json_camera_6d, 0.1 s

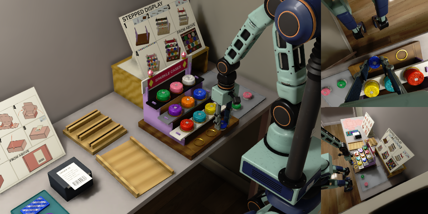R 253 63 1757, 1 79 61, -77 39 -49, 39. Base. Camera 1206, -1 -79 -61
{"arm": {"position": [0.253, 0.063, 1.757], "rotation": [0.632, 0.469, -0.617, -0.775, 0.394, -0.495], "gripper": 0.039}, "base": [0.000, 0.000, 0.000]}

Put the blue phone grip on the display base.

{"arm": {"position": [0.210, 0.078, 1.736], "rotation": [0.670, 0.446, -0.594, -0.743, 0.410, -0.530], "gripper": 0.037}, "base": [0.000, 0.000, 0.000]}
